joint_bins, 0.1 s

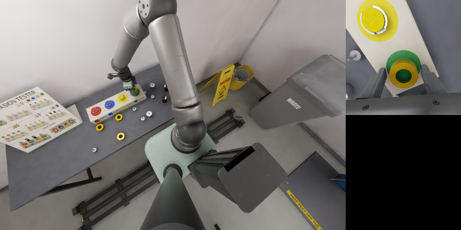R joints 14 43 34 112 -38 37 -23, 505 108 86, 0 0 -100, 92 -38 0, 60. Torso joints 534. Base. Camera -20 120 754, 31 -20 -93, -53 -85 0

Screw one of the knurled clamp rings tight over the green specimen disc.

134 131 136 128 119 132 94 138 128 128 128 128
